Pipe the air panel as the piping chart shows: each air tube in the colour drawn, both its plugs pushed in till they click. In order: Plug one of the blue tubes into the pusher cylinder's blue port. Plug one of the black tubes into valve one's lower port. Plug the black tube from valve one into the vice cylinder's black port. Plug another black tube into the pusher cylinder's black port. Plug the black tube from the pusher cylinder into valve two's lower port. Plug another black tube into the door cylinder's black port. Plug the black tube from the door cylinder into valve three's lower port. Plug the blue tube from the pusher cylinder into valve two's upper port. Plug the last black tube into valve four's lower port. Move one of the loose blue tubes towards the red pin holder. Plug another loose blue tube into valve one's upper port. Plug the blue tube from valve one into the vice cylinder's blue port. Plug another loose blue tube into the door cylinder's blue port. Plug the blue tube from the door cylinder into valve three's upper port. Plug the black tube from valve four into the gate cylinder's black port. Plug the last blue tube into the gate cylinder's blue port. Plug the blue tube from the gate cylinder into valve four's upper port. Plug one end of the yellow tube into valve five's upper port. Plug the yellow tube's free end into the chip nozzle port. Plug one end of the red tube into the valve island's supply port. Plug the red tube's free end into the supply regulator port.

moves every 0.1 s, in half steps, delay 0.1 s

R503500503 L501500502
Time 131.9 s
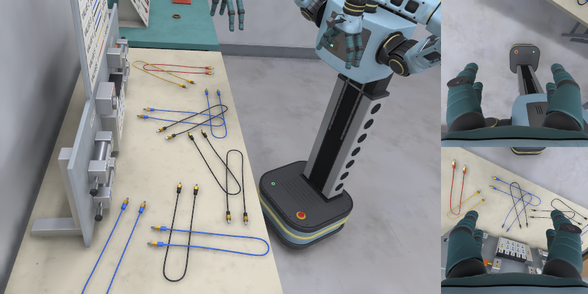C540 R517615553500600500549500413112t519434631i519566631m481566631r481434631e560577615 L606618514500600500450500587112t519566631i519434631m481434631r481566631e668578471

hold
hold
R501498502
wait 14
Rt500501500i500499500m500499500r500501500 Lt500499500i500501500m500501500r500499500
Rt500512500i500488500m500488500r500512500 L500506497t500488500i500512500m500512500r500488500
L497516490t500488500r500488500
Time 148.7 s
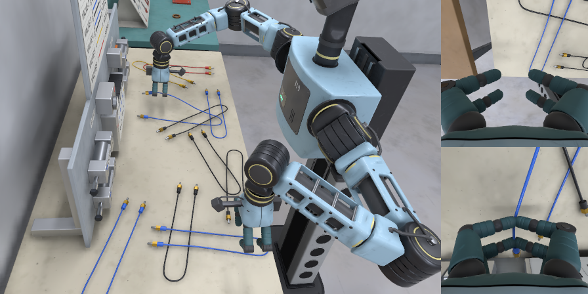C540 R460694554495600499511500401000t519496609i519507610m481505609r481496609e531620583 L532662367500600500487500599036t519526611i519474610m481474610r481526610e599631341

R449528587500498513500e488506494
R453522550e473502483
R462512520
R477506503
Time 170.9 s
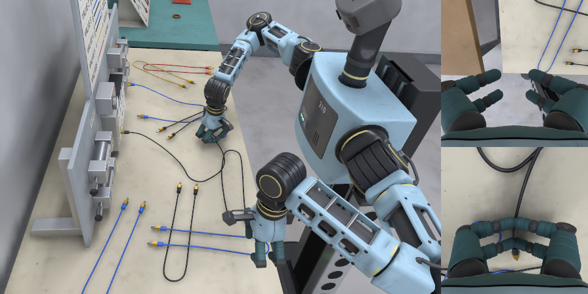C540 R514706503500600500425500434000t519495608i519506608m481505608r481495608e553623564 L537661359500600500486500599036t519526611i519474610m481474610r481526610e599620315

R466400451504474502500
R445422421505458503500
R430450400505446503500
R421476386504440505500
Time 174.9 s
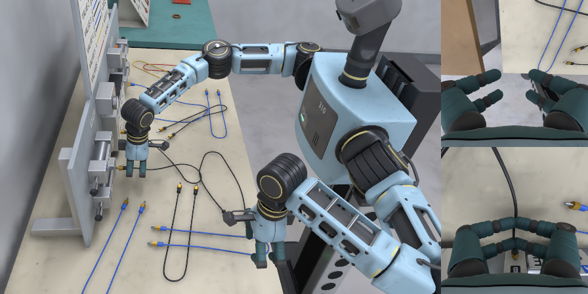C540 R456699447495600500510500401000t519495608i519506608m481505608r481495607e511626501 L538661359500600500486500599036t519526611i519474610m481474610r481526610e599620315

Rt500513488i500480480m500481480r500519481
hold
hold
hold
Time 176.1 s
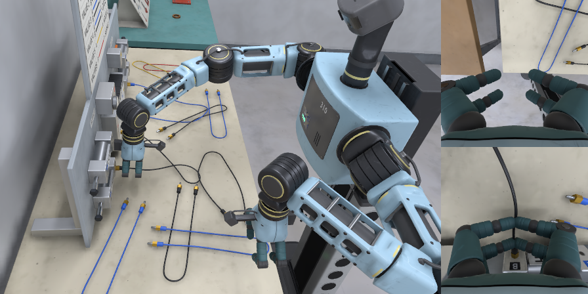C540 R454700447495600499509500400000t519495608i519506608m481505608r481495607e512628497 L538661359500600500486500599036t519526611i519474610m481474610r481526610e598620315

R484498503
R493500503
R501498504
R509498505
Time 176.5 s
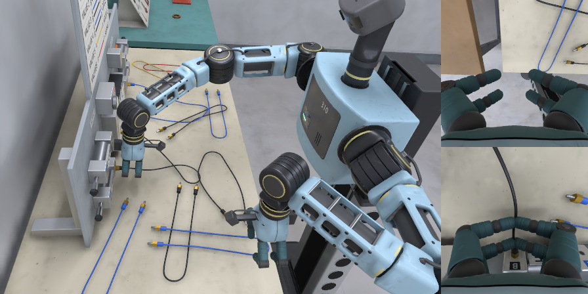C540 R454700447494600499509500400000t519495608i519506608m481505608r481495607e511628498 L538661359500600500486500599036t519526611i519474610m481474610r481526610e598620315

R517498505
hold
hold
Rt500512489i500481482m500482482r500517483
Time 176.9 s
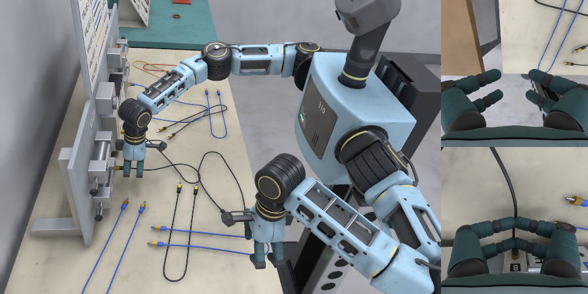C540 R455700447495600499509500400000t519495608i519506608m481505608r481495607e511627500 L537661359500600500486500599036t519526611i519474610m481474610r481526610e599620315

Rt500513488i500480480m500481480r500519481
hold
Rm500481481r500518481
R504498502t500506493i500488488m500489488r500511489
R501498502t500491500i500505499m500506499r500494499
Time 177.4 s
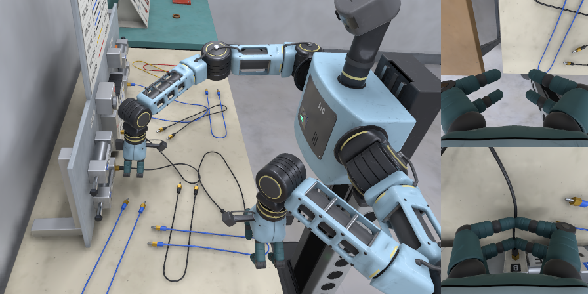C540 R455699447495600499509500400000t519495608i519506608m481505608r481495607e511627500 L537661359500600500486500599036t519526611i519474610m481474610r481526610e599620315

R504488502t500484502i500518502m500519502r500481502
R511476501t500480504i500521503m500521503r500478503
R530454499502500499500m500518503r500482503e499470521
R551442493500500497500t500493501i500508501m500508501r500492501e498458530
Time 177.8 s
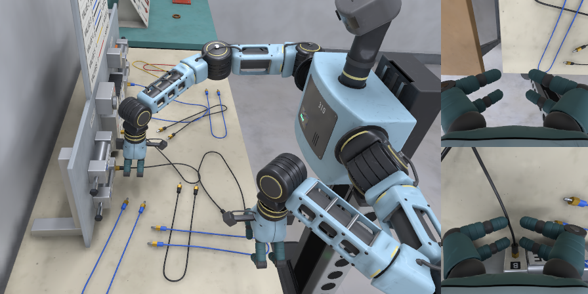C540 R456697447495600499509500400028t519478610i519522610m481522610r481478609e511625502 L538661359500600500486500599036t519526611i519474610m481474610r481526610e599620315

R581438476501494494500m500502500e500456528
R606444456501486492500e502460519
R618462433501468492500
R616476415502452493500
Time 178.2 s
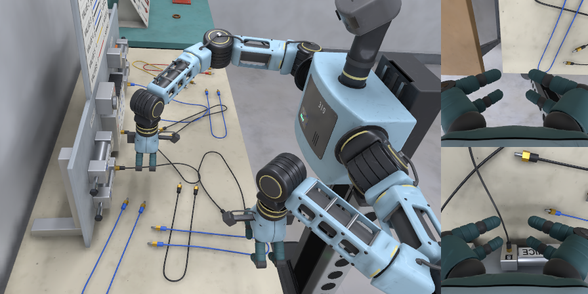C540 R469687442497600500514500401036t519474611i519526610m481526610r481474610e511617506 L537661359500600500486500599036t519526611i519474610m481474610r481526610e599620315

R609488402501438494500
R598494398500434497500
R587498407500438497500
R574500420499446498500e506498437
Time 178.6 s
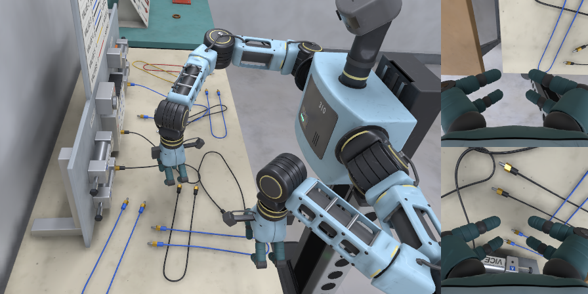C540 R488685426499600500547501412036t519474611i519526610m481526610r481474610e511618496 L537661359500600500486500599036t519526611i519474610m481474610r481526610e599620315

R555500443499458498500e505500452
R537498463499472498500e505500468
R519498482
hold
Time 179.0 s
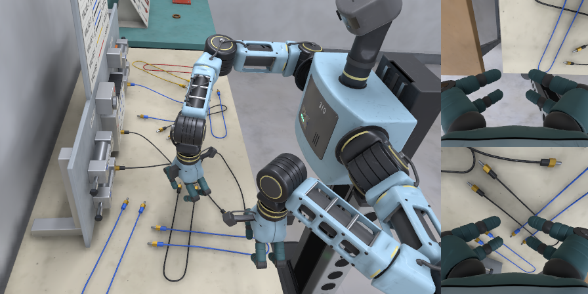C540 R497685416500600501567500426036t519474611i519526610m481526610r481474610e512617489 L537661359500600500486500599036t519526611i519474610m481474610r481526610e599620315

hold
hold
hold
B500495500
B501487500
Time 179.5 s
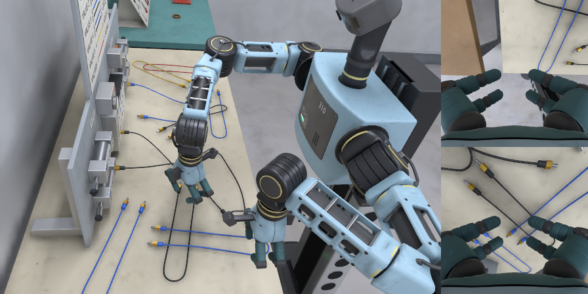C540 R497685415500600500568500426036t519474611i519526610m481526610r481474610e512618489 L537661359500600500486500599036t519526611i519474610m481474610r481526610e599620315

B502477500
B503468500
B503458499
B504450499
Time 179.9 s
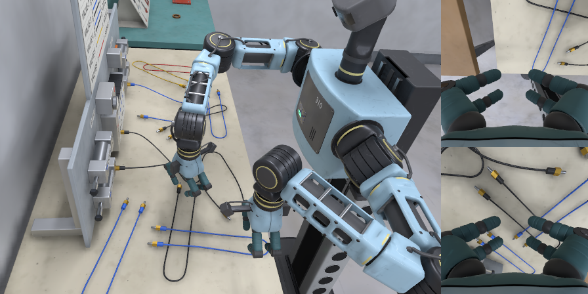C540 R495685425500600501567500426036t519474611i519526610m481526610r481474610e509618502 L535661369500600500486500599036t519526611i519474610m481474610r481526610e595619328

B504444499
B505438500
B505433500
B505430500
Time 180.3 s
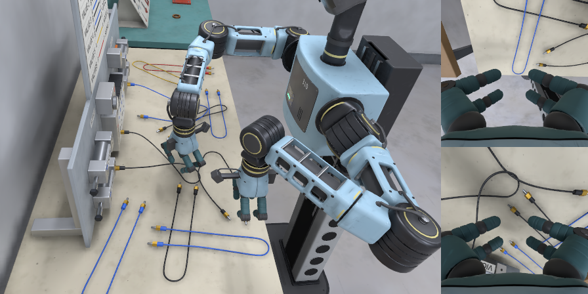C540 R490685449500600501567500426036t519474611i519526610m481526610r481474610e504618527 L530661393500600500487500599036t519526611i519474610m481474610r481526610e590620353

B505429499
B506428499
B506428499
B505430499
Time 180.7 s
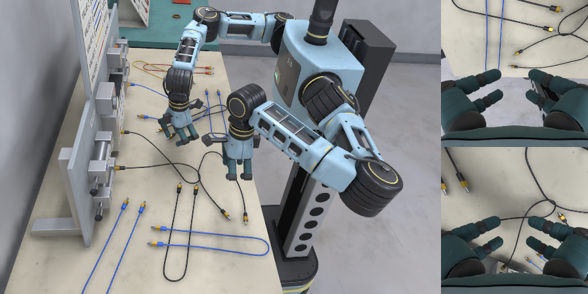C540 R484685475500600500567500426036t519474611i519526610m481526610r481474610e500618549 L525661419500600500487500599036t519526611i519474610m481474610r481526610e586620375

B505434499
B505439499
B504445500
B503452500
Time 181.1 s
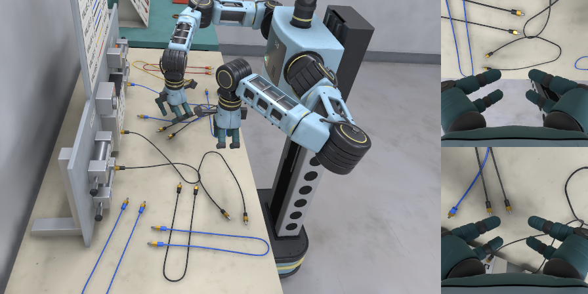C540 R478685506501600500567500426036t519474611i519526610m481526610r481474610e493618582 L518661449500600500487500599036t519526611i519474610m481474610r481526610e579620408

B503460500
B503469499
B502479500
R503500497 B501489500
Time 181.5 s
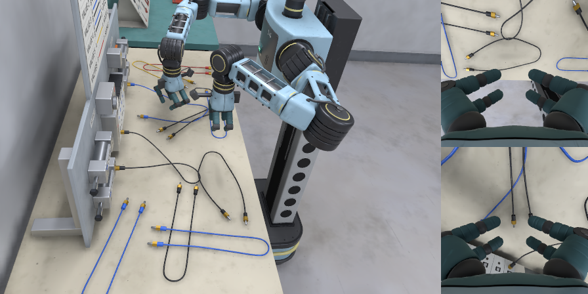C540 R475685521501600500567500426036t519474611i519526610m481526610r481474610e490618595 L515661465500600500487500599036t519526611i519474610m481474610r481526610e576620421

hold
hold
hold
hold
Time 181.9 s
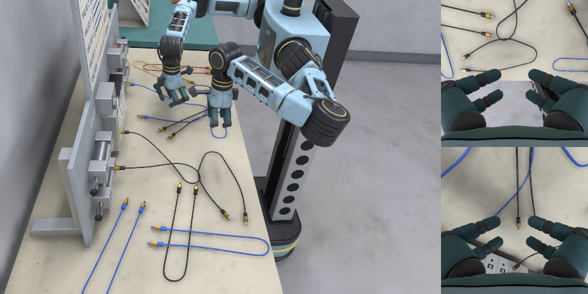C540 R475685522500600500567500426036t519474611i519526610m481526610r481474610e490618596 L515661465500600500487500599036t519526611i519474610m481474610r481526610e576620422

hold
R501510502
R505522496
R507546489500498500500
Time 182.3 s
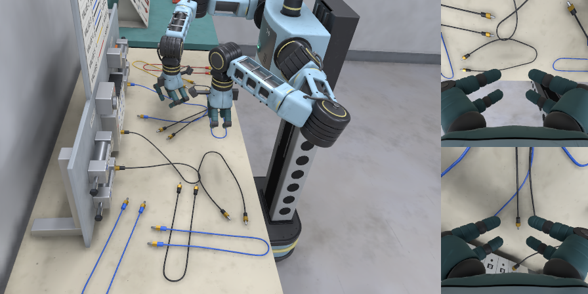C540 R475686522501600500567500426036t519474611i519526610m481526610r481474610e490618595 L515661466500600500487500599036t519526611i519474610m481474610r481526610e575620422

R507560489498498501500
R507560489
R505544493
R505524496
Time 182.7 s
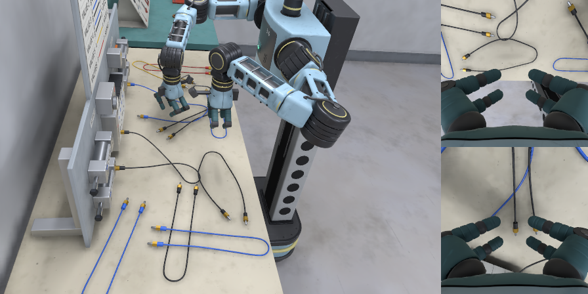C540 R476696520501600500568500426036t519474611i519526610m481526610r481474610e491624593 L515661466500600500487500599036t519526611i519474610m481474610r481526610e575620422

hold
hold
hold
hold
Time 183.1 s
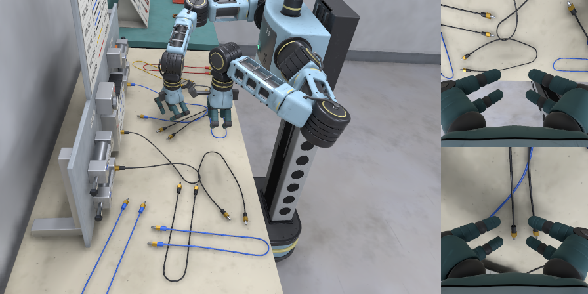C540 R476698519500600500568500426036t519474611i519526610m481526610r481474610e491625592 L515661466500600500487500599036t519526611i519474610m481474610r481526610e575620422

R501516504500498500500t500510499i500489499m500489499r500511499
R501532507
R501544507i500493499m500493499r500507499
R501544507498498501500t500506499i500494499m500494499r500506499
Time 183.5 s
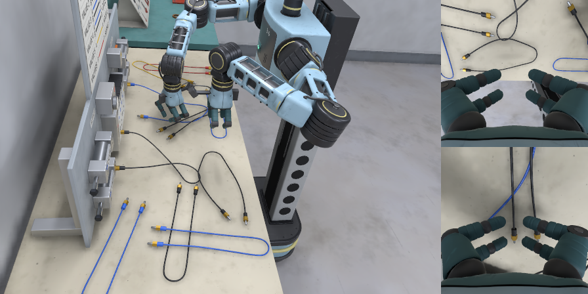C540 R476702520500600500568500427018t519483610i519517609m481517609r481483609e491627592 L515661466500600500487500599036t519526611i519474610m481474610r481526610e575620422

R504538505t500505497i500494496m500494496r500506496e502514493
R503530503t500503500i500497500m500497500r500503500
R503524503t500505497i500492496m500492496r500507496
R501522504t500500501i500500501m500500501r500500501
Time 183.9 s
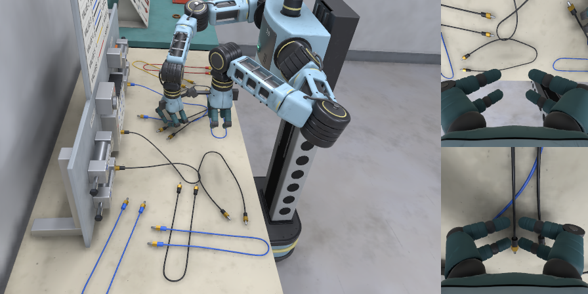C540 R476708520500600500569500427007t519488608i519512608m481512608r481488607e492629592 L515661466500600500487500599036t519526611i519474610m481474610r481526610e575620422

R501520504i500502502r500499502
R501516502
R501510502
Rm500501501
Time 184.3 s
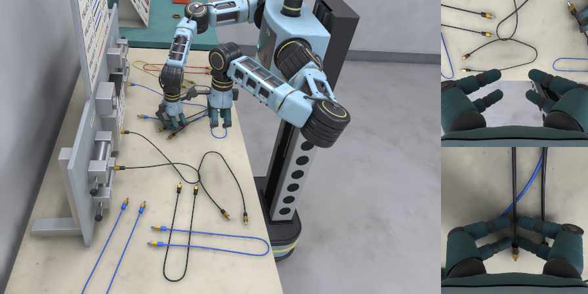C540 R476711520500600500569500427009t519487609i519513609m481512608r481488609e492631591 L515661466500600500487500599036t519526611i519474610m481474610r481526610e575620422

hold
Rt500499501r500499501
Rr500498501
Rt500504501i500496501m500495501r500504501
R503504500
R503506500t500505500i500495500m500495500r500505500
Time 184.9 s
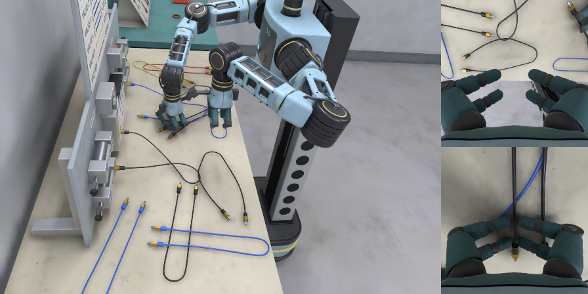C540 R476711520500600500569500427006t519489609i519511609m481511609r481489609e492631591 L515661466500600500487500599036t519526611i519474610m481474610r481526610e575620422

R503508500502500499500t500505500i500495500m500495500r500505500
Rt500505500i500495500m500495500r500505500
Rt500505500m500495500r500505500
Rt500503497i500495496m500495496r500505496
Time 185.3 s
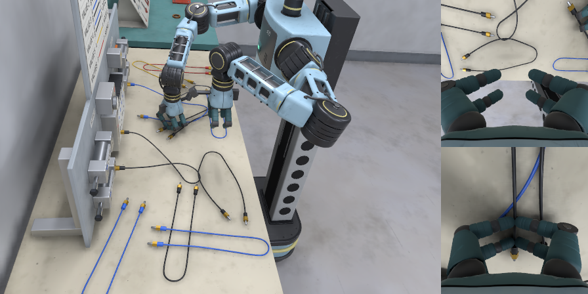C540 R476711520500600500569500428000t519494610i519508610m481507610r481492610e492631590 L515661466500600500487500599036t519526611i519474610m481474610r481526610e575620422

Rt500509492i500486488m500486488r500514488
Rt500514486i500479479m500479479r500521479
R503506503t500514487i500479479m500479479r500521479
hold
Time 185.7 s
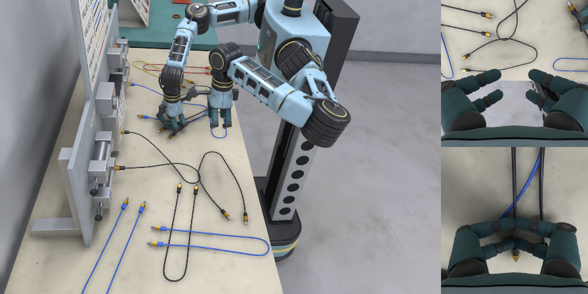C540 R476712520500600500569500428000t519495607i519505607m481505607r481495607e492631590 L515661466500600500487500599036t519526611i519474610m481474610r481526610e575620422

Ri500481481m500481481r500519481
R502502506501502502500
R502500506
R502492506
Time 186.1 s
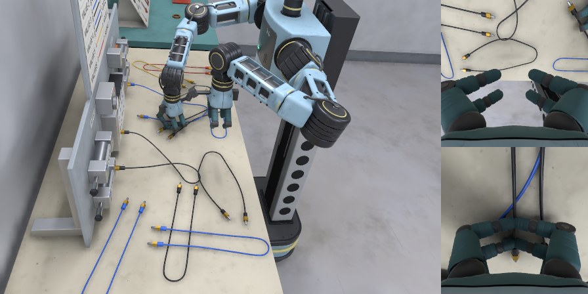C540 R476712520500600500568501427000t519495607i519505607m481505607r481495607e492631591 L515661466500600500487500599036t519526611i519474610m481474610r481526610e575620422

R501480504
R503450503
R502424506
R497402528498506501500e487444538
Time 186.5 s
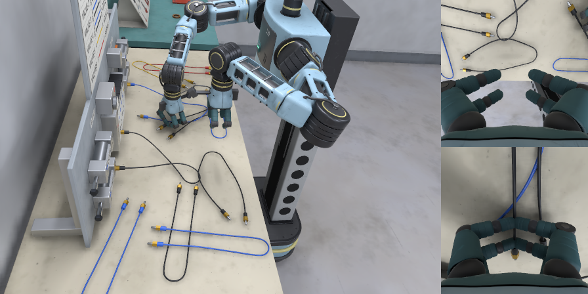C540 R476705521499600500568501427000t519495607i519505607m481505607r481495607e491628592 L515661466500600500487500599036t519526611i519474610m481474610r481526610e575620422

R491400559497514503500
R484420598497522503500
R478450626497528503500
R476474642497532503500e507478630
